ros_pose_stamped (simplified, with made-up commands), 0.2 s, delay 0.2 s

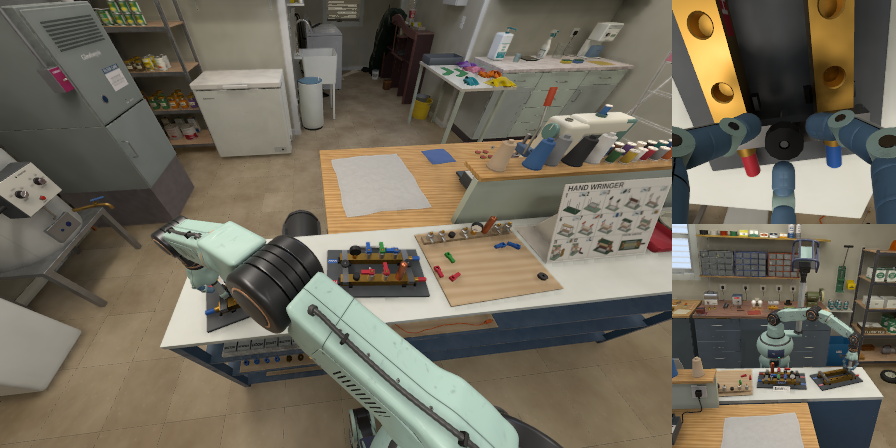R 418 525 69, 0 -1 -100, -92 39 -1, 37, tips 0 -27 146, 23 13 146, -23 13 146. Base. Head -6 47. Camera 51 202 715, 68 -7 -73, -11 -99 0
pose: {position: {x: 0.4179, y: 0.5248, z: 0.0688}, orientation: {x: 0.553, y: -0.833, z: 0.005, w: 0.000}}
gripper: {position: 0.0375}
thumb: {thumb_x: 0.0000, thumb_y: -0.0270, thumb_z: 0.1459}
index: {index_x: 0.0229, index_y: 0.0131, index_z: 0.1464}
middle: {middle_x: -0.0234, middle_y: 0.0131, middle_z: 0.1460}
base: {forward: 0.0000, left: 0.0000, turn_left: 0.000}
head: {pan: -0.106, tilt: 0.821}

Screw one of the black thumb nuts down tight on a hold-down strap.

pose: {position: {x: 0.4178, y: 0.5247, z: 0.0689}, orientation: {x: 0.556, y: -0.831, z: 0.005, w: 0.001}}
gripper: {position: 0.0318}
thumb: {thumb_x: 0.0000, thumb_y: -0.0230, thumb_z: 0.1459}
index: {index_x: 0.0179, index_y: 0.0101, index_z: 0.1464}
middle: {middle_x: -0.0194, middle_y: 0.0111, middle_z: 0.1460}
base: {forward: -0.0001, left: 0.0001, turn_left: 0.000}
head: {pan: -0.108, tilt: 0.821}
